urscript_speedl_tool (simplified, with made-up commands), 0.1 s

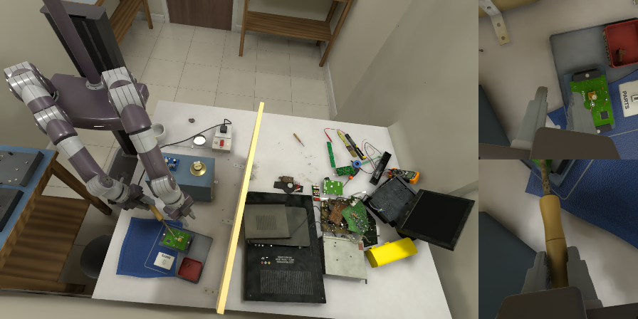R -285 978 340, 55 83 0, -73 48 -49, 23. L -111 925 266, 29 93 -23, -62 0 -78, 26. Base. Camera 1058, 8 86 51, 100 -9 0

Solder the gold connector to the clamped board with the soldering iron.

right: speedl(in_tool([0.000, 0.000, 0.000, 0.00, 0.00, 0.00]), a=5)
right: rq_move(255)
left: speedl(in_tool([0.035, -0.185, -0.131, 0.01, 0.08, 0.05]), a=5)
left: rq_move(185)
set_base([0.000, 0.000, 0.00])
